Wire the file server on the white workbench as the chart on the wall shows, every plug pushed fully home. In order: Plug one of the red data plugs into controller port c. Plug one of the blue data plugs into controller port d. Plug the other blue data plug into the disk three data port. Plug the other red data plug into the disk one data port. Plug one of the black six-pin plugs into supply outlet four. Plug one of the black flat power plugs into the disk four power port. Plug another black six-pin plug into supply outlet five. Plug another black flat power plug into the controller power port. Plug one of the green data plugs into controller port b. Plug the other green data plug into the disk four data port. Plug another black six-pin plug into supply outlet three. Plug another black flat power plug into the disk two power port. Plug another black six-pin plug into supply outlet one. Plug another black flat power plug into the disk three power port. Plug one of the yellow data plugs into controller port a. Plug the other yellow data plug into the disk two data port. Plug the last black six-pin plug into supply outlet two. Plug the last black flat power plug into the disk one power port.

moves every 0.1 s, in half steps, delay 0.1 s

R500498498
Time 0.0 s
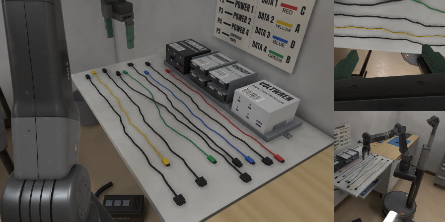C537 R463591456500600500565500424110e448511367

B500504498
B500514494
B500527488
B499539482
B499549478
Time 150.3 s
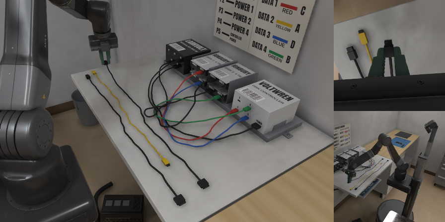C537 R437634512495598517596500529015e420522428

R548458496500536500500
R554464498500536500500
R558470500500536500500
R560476505500536498500
R562484507500536498500
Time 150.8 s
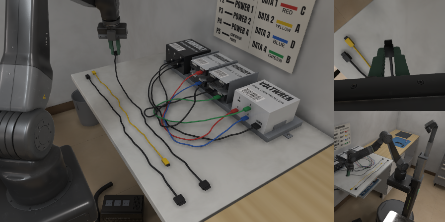C537 R451624512500599517600501494015e425521426

R562488507500536500500
R562490507500538500500
R562492509500536500500
R564494509500536500500
R564494509500536498500
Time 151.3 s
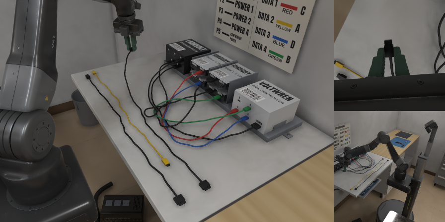C537 R468622515506599515592501460015e432524429

R562498509500536498500
R561500511502536500500
R561504513500536500500
R561508513500536500500
R557516514500536500500
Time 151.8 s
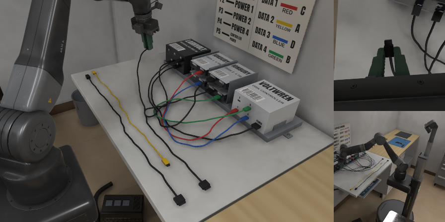C537 R486622518511599512572500431015e439532436

R553522514500536498500
R541528513500530498500
R529528510502522500500
R520520506502512500500
R510510503
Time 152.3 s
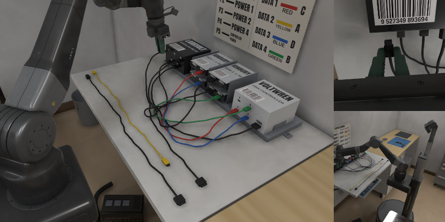C537 R497630523514599509551500414015e445541442

R502504500
hold
hold
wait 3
R502496500
R506496502
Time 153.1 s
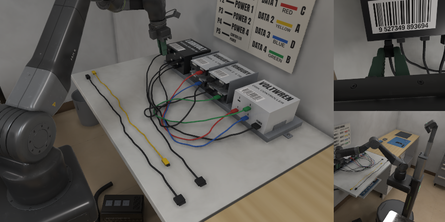C537 R498631523514599509551500414015e445542443

R508498501
R508498503
R512498505
R517498507
R519498510
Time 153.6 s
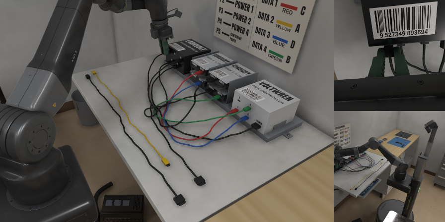C537 R500631524513599508551500414015e447545444

R521498512
hold
R512498505
R506498502
R502498500
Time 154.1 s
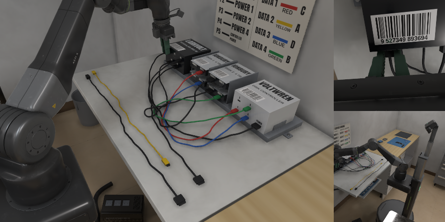C537 R501630525513599507551500414015e448546445

R498498498
R498498496
hold
hold
R498498496500500500510
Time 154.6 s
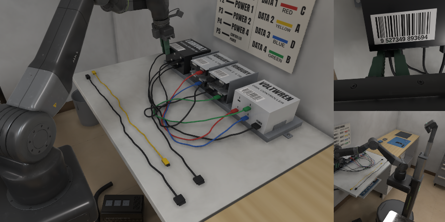C537 R501631525514599509551501414015e447545444

R498498496500500500509
hold
hold
R496492496500504500500
R492480493500510500500
R487464481500518500500
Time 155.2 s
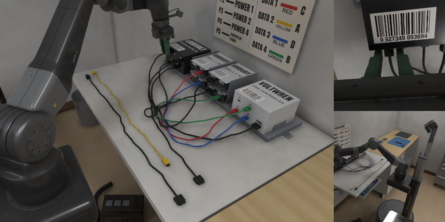C537 R501630525514599508549500413024e446543444

R483448463500522500500
R485446439500524500509
R495460413500526500500
R506478398500526500500
R512492395500526500500
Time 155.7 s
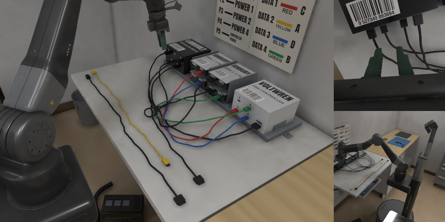C537 R498619509516599505528501404033e443528430

R514500395500526500500
R514504395498526500500
R516504393498526500500
R516504395500526500500
R514502395500524500500
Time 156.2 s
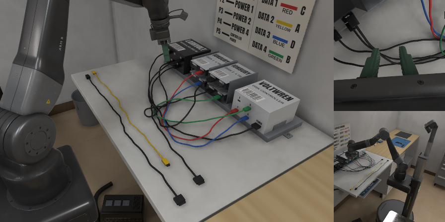C537 R503620480517599501504501400033e443517414

R514502395498524500500
R516504395498526500500
R516504395500526500500
R516502395500526500500
R516502395498526500500
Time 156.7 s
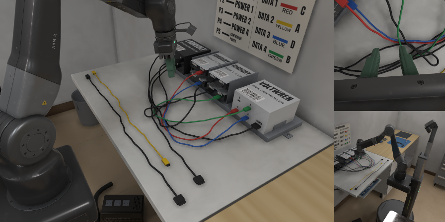C537 R507621452516599497480501402033e443510400

R516504395498526500500
R514504395500526498500
R514504395500526498500
R516504397498526500500
R516504397498524500500
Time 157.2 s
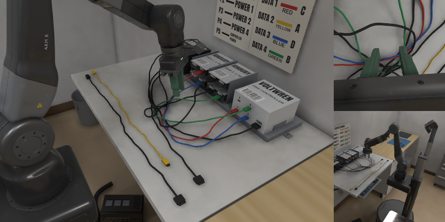C537 R512622423515599493456501410033e443506388

R516504397498524500500
R516502395498526500500
R516504395500526500500
R516506397500526500500
R516510399498526500500
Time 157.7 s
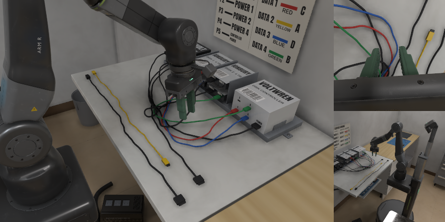C537 R517624394513599490436501424033e444505378

R514520401498526500500
R514534403498526500500
R513546415498526498500
R510556429498524498500
R506554450498522500500
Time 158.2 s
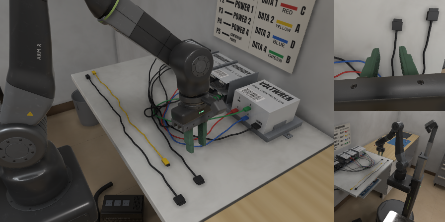C537 R521633369510599487419500442033e455507374

R504538470498518500500
R501520486498512500500
R498508494
hold
hold
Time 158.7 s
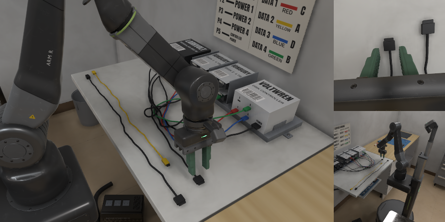C537 R522640363508598484412499452033e461510374

hold
hold
hold
R498498502
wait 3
R498510500
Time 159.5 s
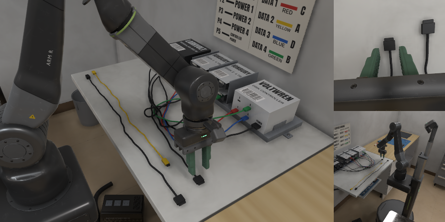C537 R522640363508598484412499452033e461510374

R498524500
R498532500
R498534500
R498526500
R498516500
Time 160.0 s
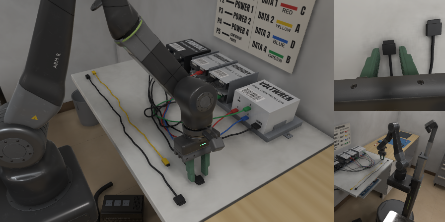C537 R522648363508598484412499452033e467513375

R498506500
hold
hold
R498498500502500498467
hold
R498500500500500500500
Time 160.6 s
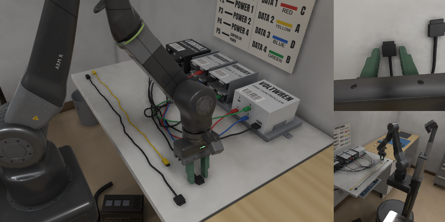C537 R522649363509599485412500452033e468514375

hold
hold
hold
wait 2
R496486504500492500500
R493470508500482500500
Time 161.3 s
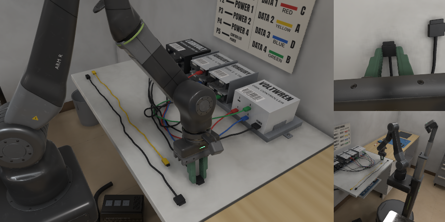C537 R522648363509598485414500450023e467513375

R491446517500476500500
R488428531500472500500
R484422551500468500500
R485426569500468500500
R489440585500468500500
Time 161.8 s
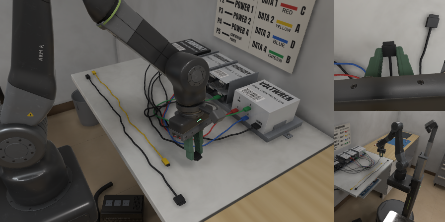C537 R518630374513598488430500428023e448505375

R493458596500468502500
R496476602502470502500
R498486606502470500500
R498492608502468500500
R498496608502468500500
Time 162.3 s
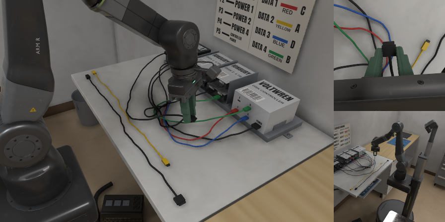C537 R517623403516598492455500411023e444505382

R498496606502468500500
R498496606500468500500
R498496608500468500500
R498494608502468500500
R498494606502470500500
